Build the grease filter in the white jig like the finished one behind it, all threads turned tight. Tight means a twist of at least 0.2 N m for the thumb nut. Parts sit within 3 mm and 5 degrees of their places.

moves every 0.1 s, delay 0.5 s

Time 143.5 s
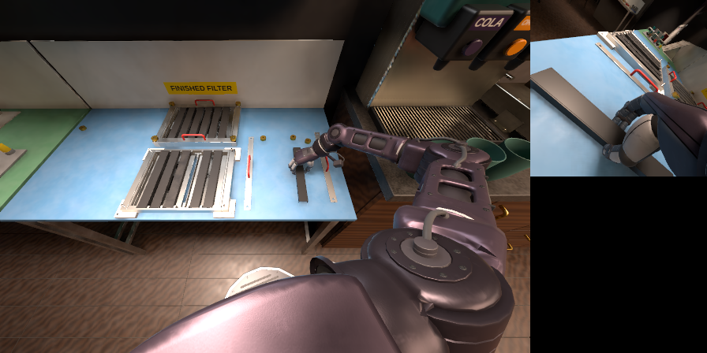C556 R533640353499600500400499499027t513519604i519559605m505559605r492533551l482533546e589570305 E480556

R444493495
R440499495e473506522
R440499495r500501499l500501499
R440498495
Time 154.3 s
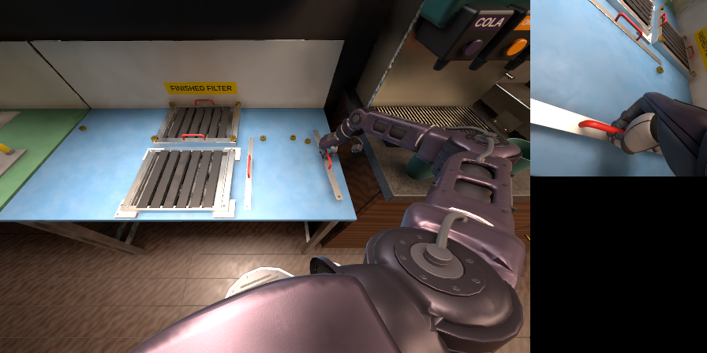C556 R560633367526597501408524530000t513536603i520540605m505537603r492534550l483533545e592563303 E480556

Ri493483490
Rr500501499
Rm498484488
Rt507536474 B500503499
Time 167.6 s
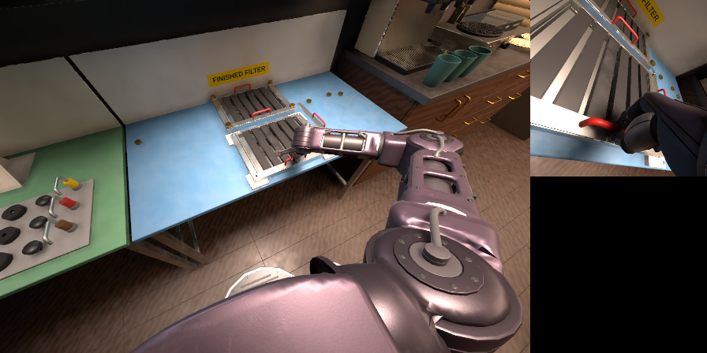C556 R529633362516598492497509600000t512537603i520539605m505537603r492536547l482535543e582570312 E480556

Rt500498500i500501500m500502500
Rt500496500i500503500m500504500
R499500499t500489500i499511500m500512500r500500501l500500501
Rt500485501i500518500m500516501r500498505l501498502
Ri500515500m500516502r500499504l500499504
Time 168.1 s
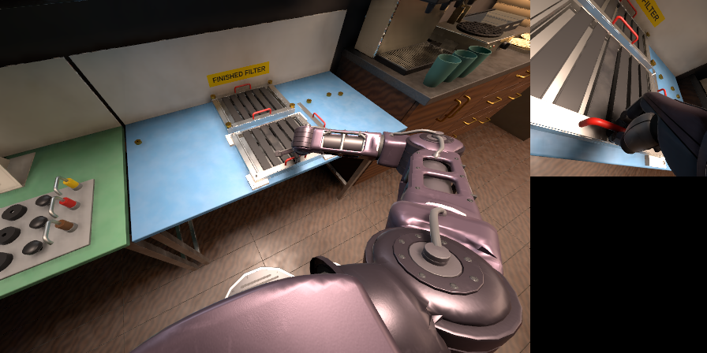C556 R530633362516598492497509600000t513537603i520539605m505537603r492536547l482535543e582570312 E480556

Ri501515501m500510502l500499503
Ri499511501m500505501r500500502
Ri499505500l500500503
Ri499499500r500500502
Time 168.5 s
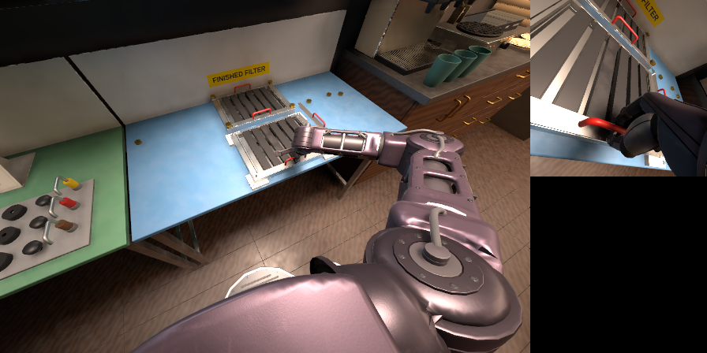C556 R530633362516598492497509600002t513530603i520545604m505545603r492536547l482535543e582570312 E480556

Ri500497500m501502500l500500501
Rr500500502l500500501
Ri501498500
R499496500r500500502l501500501e500494502
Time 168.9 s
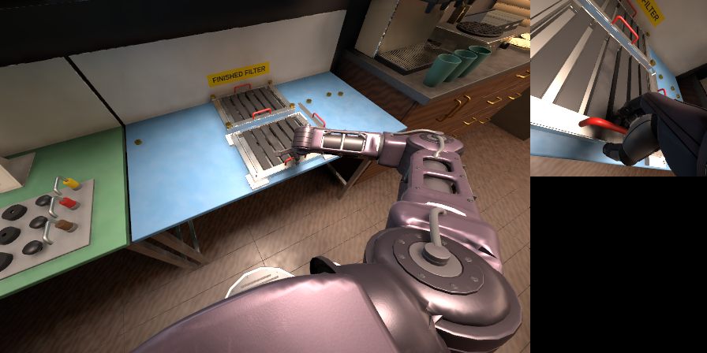C556 R529633362516598492497509600026t513521604i520562605m505557605r492534551l482533547e582570312 E480556

R498491500e500493502
R498485501
R497483500
R499478500500499500500
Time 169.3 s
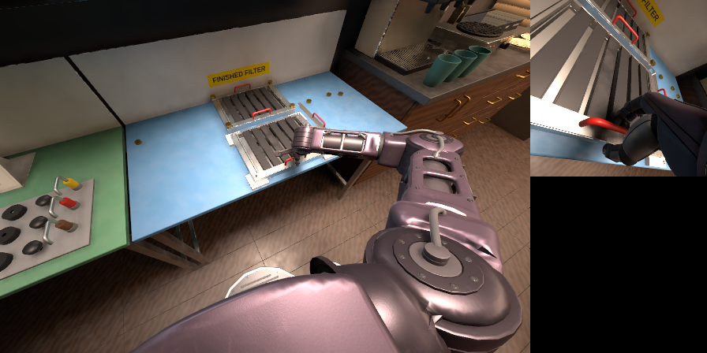C556 R529633362516598492497509600027t513520604i520559605m506559605r492534554l482533549e582570312 E480556

R503471500499497499500
R513471501499491499500e515481492
R525482502497483499500
R535492504496478499500
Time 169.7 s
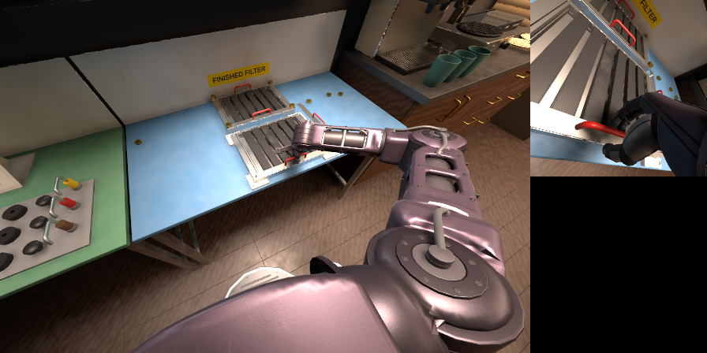C556 R529630363516598492497509600026t513520604i520558605m506559605r492534555l482533550e582569312 E480556

R539498504496475500500
R538501504496475500500
R538506504496475499500
R531513503497480499500
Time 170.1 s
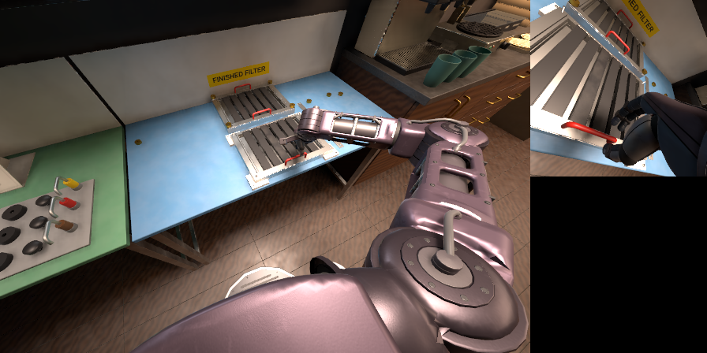C556 R532619363518598492488510599026t513520604i520558605m506559605r492534555l482533550e585563311 E480556

R520522502499487500500
R509522501499493500500
R503513500
hold
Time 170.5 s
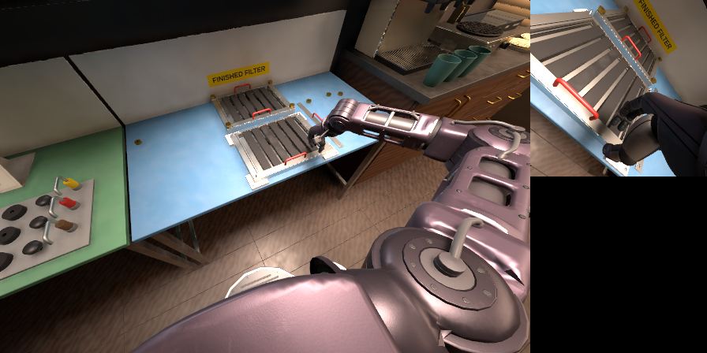C556 R548619365521598493456516588026t513520604i520558605m506559605r492534555l482533550e594558302 E480556

hold
hold
B500498502
B501491509
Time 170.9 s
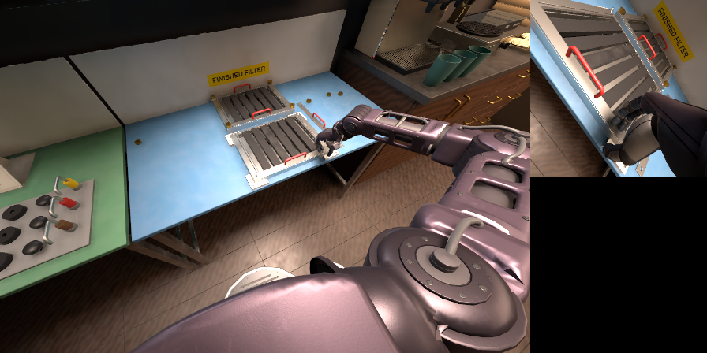C556 R555627366522597494442518579026t513520604i520558605m506559605r492534555l482533550e597559299 E480556

B502481519
B503470530
R501501501500500500500 B503461538
B504455544
B506450550
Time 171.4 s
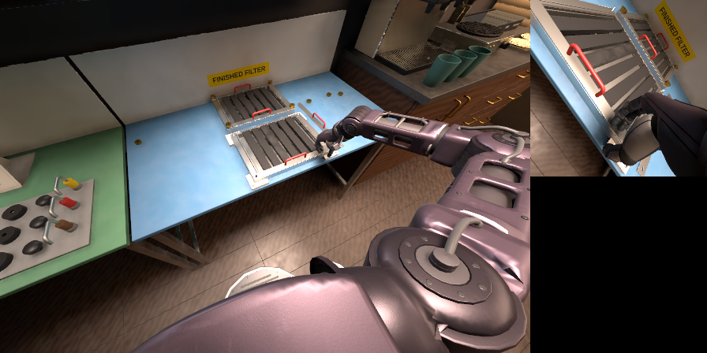C556 R556627366522597494442518579026t513520604i520558605m506559605r492534555l482533550e597559300 E480556

B507446555
B506444556
B506445556
B506447554
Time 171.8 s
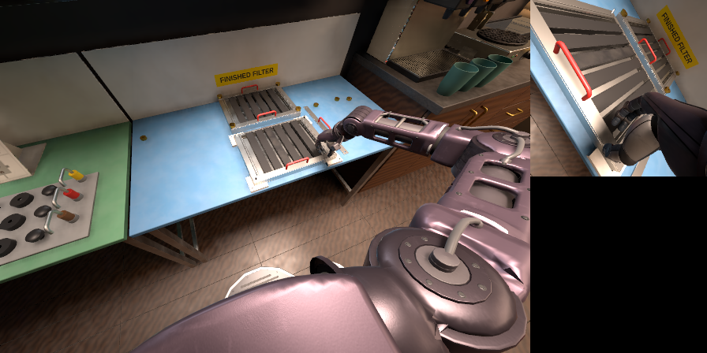C556 R556627366522597494442518579026t513520604i520558605m506559605r492534555l482533550e597559300 E480556

B506452548
B505457542
B504464536
B502473527
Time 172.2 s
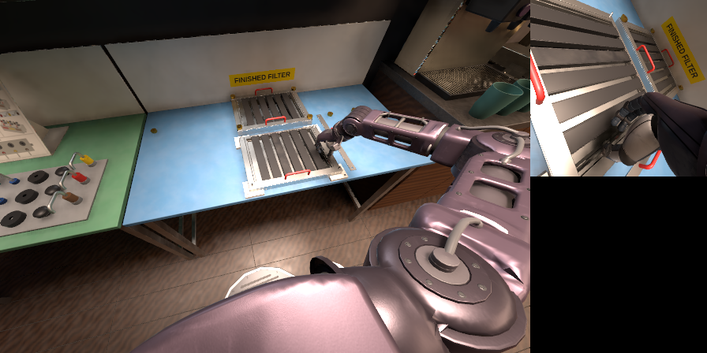C556 R556627366522597494442518579026t513520604i520558605m506559605r492534555l482533550e597559299 E480556

R498499498 B501483517
B500493507
hold
hold
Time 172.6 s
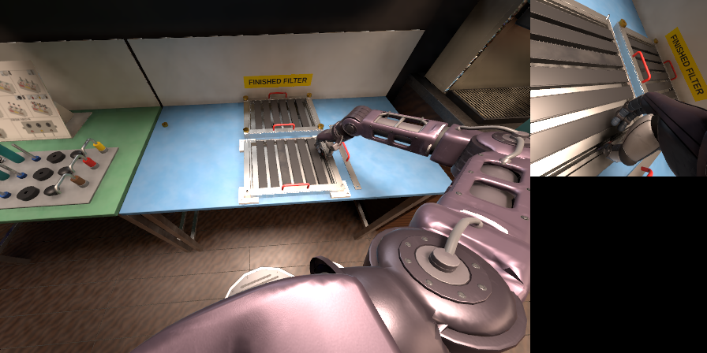C556 R555627366522597494442518579026t513520604i520558605m506559605r492534555l482533550e596559299 E480556

hold
hold
hold
hold
